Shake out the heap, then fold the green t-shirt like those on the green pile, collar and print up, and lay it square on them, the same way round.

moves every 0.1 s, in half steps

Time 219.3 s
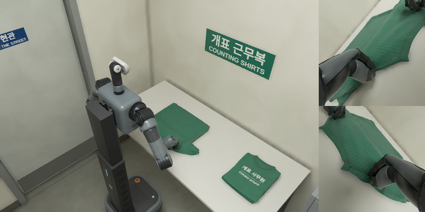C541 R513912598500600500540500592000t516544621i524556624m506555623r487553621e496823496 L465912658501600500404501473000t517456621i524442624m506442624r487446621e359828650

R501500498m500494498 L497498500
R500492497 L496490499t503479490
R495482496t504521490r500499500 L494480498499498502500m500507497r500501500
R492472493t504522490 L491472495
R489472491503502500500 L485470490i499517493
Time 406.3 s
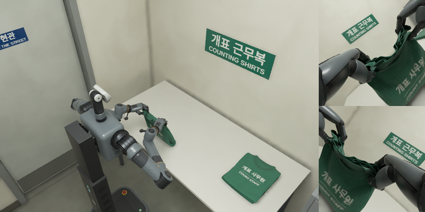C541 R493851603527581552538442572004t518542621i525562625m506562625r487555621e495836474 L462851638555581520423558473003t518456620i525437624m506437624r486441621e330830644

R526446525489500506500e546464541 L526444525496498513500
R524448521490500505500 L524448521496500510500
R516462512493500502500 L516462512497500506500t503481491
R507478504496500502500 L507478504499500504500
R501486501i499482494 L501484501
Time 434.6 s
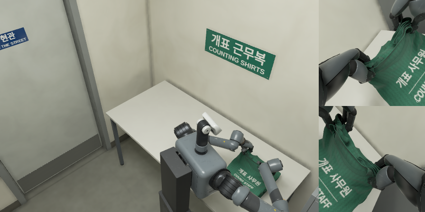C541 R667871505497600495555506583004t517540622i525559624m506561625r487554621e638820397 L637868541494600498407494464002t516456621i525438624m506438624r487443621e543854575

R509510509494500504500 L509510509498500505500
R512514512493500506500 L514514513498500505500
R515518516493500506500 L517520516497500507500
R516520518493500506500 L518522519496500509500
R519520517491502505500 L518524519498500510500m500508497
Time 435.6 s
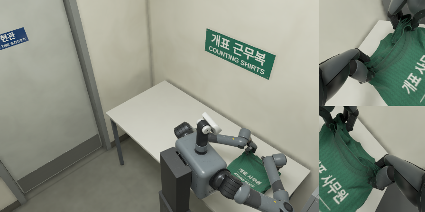C541 R675881512487598482555522581004t517540622i525559624m506561625r487553621e644825414 L645879549480598492409478465002t516457621i525439624m506438624r487443621e550852575

R517522516491500505500 L519524517496500509500
R517522516489502504500 L519524517496500509500
R517522516489500506500 L519524517497498512500r500501500
R515522516490500508500 L519526517496498514500
R516522514490500508500 L519524517494500513500
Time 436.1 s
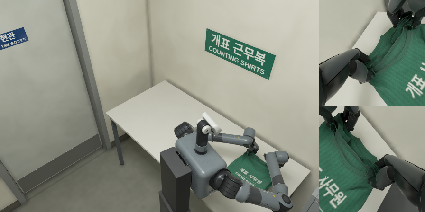C541 R680887517480594473554534577004t517539622i525559624m506561625r487553621e646826425 L651886554468594488413466466002t516457621i525439624m506438624r487443621e557850573

R516524514488500508500 L519524517494500513500
R515524516488500508500 L517526516496498514500
R515522516489500506500 L517526516497498512500
R514522513489498506500 L516524514495498511500
R513518510491498505500 L514520513496500509500
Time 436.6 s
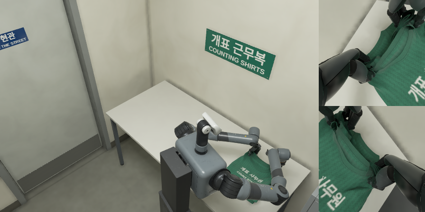C541 R684893520474589463551545573004t517539622i525559624m506560625r487553621e646826438 L655892557458589483417455466002t516457621i525439624m506438624r487443621e565847571

R509514509494500504500 L509516509497500507500
R505510504497500503500 L506510505
R502506501497500501500 L503504503499500502500
hold
hold
hold
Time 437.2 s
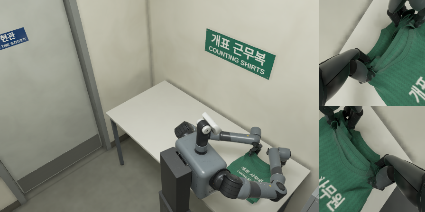C541 R685895521472587460550548572004t517539622i525559624m506560625r487553621e645826444 L656895559455587481419451467002t516457621i525439624m506438624r487443621e568845570

L500500500
hold
hold
R500502500
hold
R500500500
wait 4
R502502501 L502502501
R502504501497500501500 L502506501499500502500
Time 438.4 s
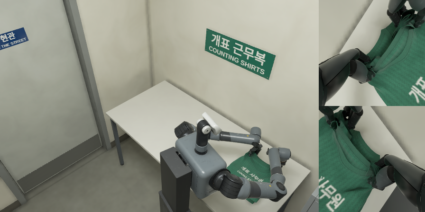C541 R685895521472588460550548572004t517539622i525559624m506560625r487553621e645826444 L656895559455587481419451467002t516457621i525439624m506438624r487443621e568845570

R502508501494500504500 L501510503499498506500
R501510503493498506500 L501512503499498508500
R503514503493498506500 L503516503497498507500
R503516503491500505500 L505518504496500509500
R503514503491500505500 L503516503496500509500
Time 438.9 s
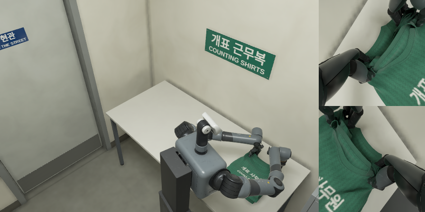C541 R686898521469584455548555569004t517539622i525559624m506560625r487553621e644826451 L657898559449584479423445468002t516457621i525439624m506438624r487443621e572844567

R503510503494500504500 L504514502497498507500
R502510501497500503500 L501512503
R502508501497498501500 L502510501500500504500
hold
hold
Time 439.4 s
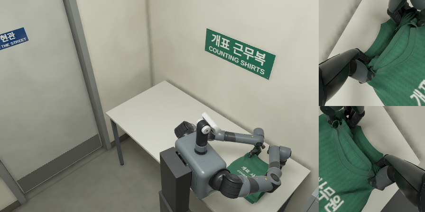C541 R686900522467581452546558567004t517539622i525559624m506560625r487553621e642826457 L657900559446581477426441468002t516457621i525439624m506438624r487443621e575842565

hold
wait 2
L499504502501500498500
R505504504500502500500t503522491i499485495m500491496 L506506505500500496500t504482492i499514495m500507497
R507506508503502497500t501510497i499492498m500495498r500504500 L514508508501500492500t502494498i499508498m500504499r500497500
R507506508506500496500t500495501i500502500m500502499r499507499 L514506508503500493500t501509502i500499500m500499500r499493500
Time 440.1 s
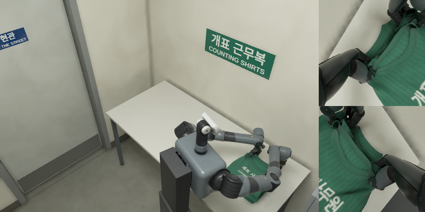C541 R687900523467582453547558567005t517538623i525559625m506560625r487554621e642826458 L659901560448582477424443468003t516458622i525439624m506438625r487443621e575842566

R506504505506500496500t500494501m500501500r499507500 L508506506503500493500t501511502i500499500r499494500
R505504504506500496500t500489501i501508500m500507500r499509500 L505504502503500493500t501515502i501494501m500495500r499493500
R503502503509500495500t500494500i500503500m500504500r500504500 L504502502504500491500t500510501i500497500m500497500r500498500
R503502503510500493500t500490500i501507500m500510500r499507500 L504500502504500491500t500513500i501494500m500491500r499495500
R503502503510500493500t500498500i500503500m500506501r500502500 L504500502505500489500t500503500i500497500m500496500r500499500
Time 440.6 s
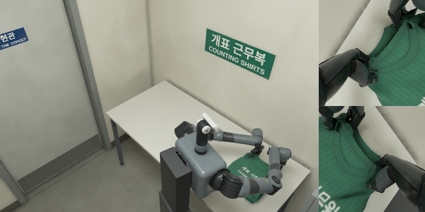C541 R688900524471586458549551571020t517527624i525564624m506564624r486565621e643827453 L661901561454587480420450466024t517475624i525435624m506435624r486435621e572844567

R505502504510502493500t500495500i501510500m500512501r499507500 L506500501505500489500t500504499i501492500m500491500r499494500
R505502504510502493500t500499500i501507501m500509501r500503500 L505500502505500489500t499500500m500495501r500496500
R504502506511500494500t500495500i501512500m500513500r499507500 L505500502505500489500t500504500i501489500m500494500r499493500
R502502505511500494500t500498500i501509501m500509501r500503500 L505502502503500488500t500502500r500496500
R504502506510500493500t500494500i501513500m500512500r499506500 L505502502502500490500t500505500i501489500m500494500r499494500
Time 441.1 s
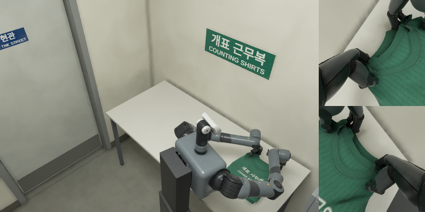C541 R689900526477591467553541575037t517521624i526573624m506576624r485573621e644828447 L662901562464592484415461464038t517480624i526426624m506425624r485427621e568846568

R505504504509500495500t500497500m500508501r500503500 L506502505504500491500t500503500i501492500m500498500r500497500
R504504506509500495500t500493500i501513500m500510500r499506500e502500486 L506502505504500491500t500506500i501489500m500496500r500495499
R504506506507500494500t500496500i501510500m500507501r500504500 L506504505503500493500t500503500m500499500
R504506506507500494500t500494500i501512500m500509500r499506500 L507504503503500493500t500506500i501490500m500495500r499494500
R504506506508500497500m500506501 L507504503503500493500t500503500i501493500m500498500r500497500
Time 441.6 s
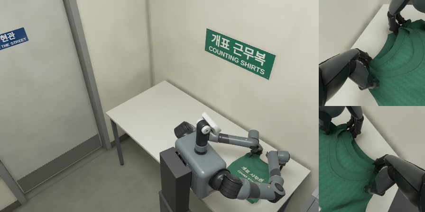C541 R690900527482595473554533577051t517515624i527582624m506584624r485579621e644829443 L664901563471595487413468463049t517485624i527417624m506421624r485421621e566847569

R504504506508500497500t500494500i501512500m500509501r499506500 L507502503503500493500t500506500i501491500m500494500r500495500
R505506504506500496500m500506501 L506502505503500493500
R503506503503500497500m500505500
Ri500504500m500503500 L504502502501500498500i500498501
Ri500502500m500501500 Li500500501r500499500
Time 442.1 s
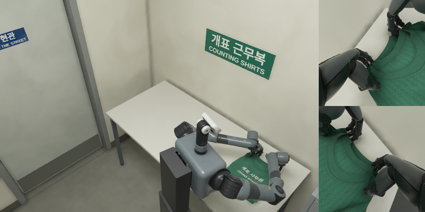C541 R691899528485597479555526579065t517509624i528591624m506590624r484585621e644830441 L665901563477597490411475462063t517491624i528409624m506415624r484416621e564848569

Ri500501500m500499501 L502504501i500502501
Ri500499500 Li500503500
Ri500499500m500498501 Li500503500
Ri500498500m500497500 Li500504500
Ri500497500m500497500 Li500504500
Ri500497500m500497500 Li500504500
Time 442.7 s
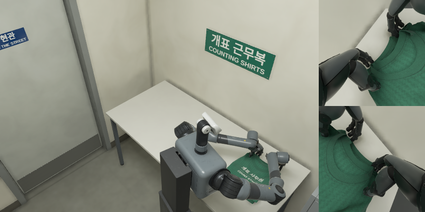C541 R691899529486597479555526579064t517509624i527589624m506588625r484585621e644830441 L666901563478597490411475462062t517492624i527412625m506415624r484415621e564848569

Ri500496500m500498500 Li500504500
hold
R499502497500500500500i500496501 L500500500501500498500i500503500
R499500497503500497500i500496501 L499496502502500496500
R501498498509502495500 L499492502503500493500e489500510
R502496501511500494500 L502488501505500489500i500499500e486502511
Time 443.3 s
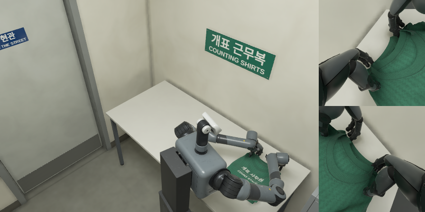C541 R691900528487598482556522580059t517509624i527584625m506585625r484585621e644830439 L665900564480598491410478462060t517492624i527417625m506415624r484415621e562849570

R505494504512500492500i500501500 L504492502507500490500
R509496509510500492500 L507496508505500489500
R518498514510500492500 L515498516506500487500i500499500
R523500521510500493500 L521500521505500489500
R525502522509500495500 L523502521503500493500
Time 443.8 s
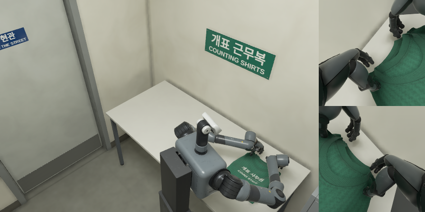C541 R695899532494599492557510582060t517508624i527584625m506585625r484585621e643832437 L669899567490599496409490461060t517492624i527416625m506415624r484415621e561849571

R525504522506500496500 L521502521502500495500
R524504520503500497500 L520504520502500495500
R521502521503500497500 L522502519502500495500
R521500521 L520500518
R521498516 L518494514
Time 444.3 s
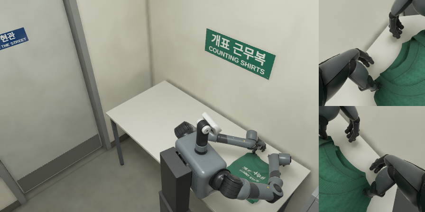C541 R702899537496600495557506582061t517508624i527584625m506585625r484585621e642831446 L675900572495600498408494461060t517492624i527415625m506415624r484415621e564847570

R513486510t500502500 L511484509
R506472505 L505472504
R502466501 L500466500
R500464500 L500466500500502500500
R501468498t500499500 L499468502
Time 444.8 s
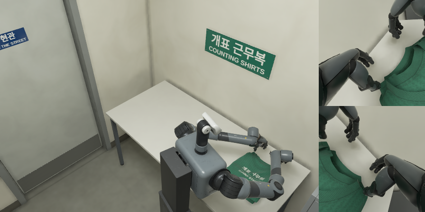C541 R703894539496600495557506582059t517509624i527584625m506585625r484585621e644829446 L676894573495600498408494461060t517492624i527415625m506415624r484415621e566845572

R502472496501498498500e512484483 L497470503501504498500
R501474492503496499500e511486481 L493472501
R501472487 L489474504501504498500
R500474485502498501500 L487474505501506498500
R501476483503498499500 L484476506
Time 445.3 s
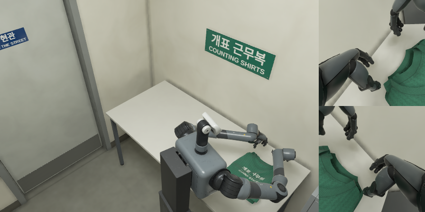C541 R704885537497600497556504583060t517508624i527584625m506585625r484585621e646826441 L674885574496600499406496465060t517492624i527415625m506415624r484415621e563844575

R503476479501498498500 L481476507501504498500
R502478477501496498500 L479476508501504498500
R501478474 L476476509499506497500
R500478471502498501500 L474476510e474494523
R501478468502498501500 L471478511500504500500
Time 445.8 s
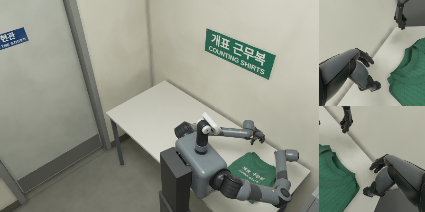C541 R704879530499600498554502584060t517508624i527584625m506585625r484585621e647824433 L668879577499600499405498468060t517492624i527415625m506415624r484415621e557844580

R502482466503498499500 L471480511500504500500
R503484469 L472484509501504498500
R502486472500498500500 L474486508501504498500
R499490478500498500500 L480490506
R500494485500498500500 L487492505500502500500
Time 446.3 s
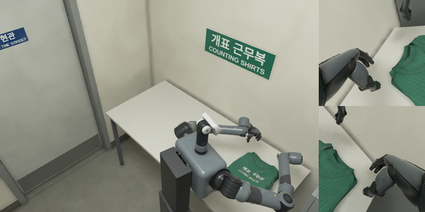C541 R704875522500600499552501585060t517508624i527584625m506585625r484585621e647823424 L661875579500600500404500472060t517492624i527415625m506415624r484415621e550844584

R501496492 L494496504
hold
hold
L500500500
hold
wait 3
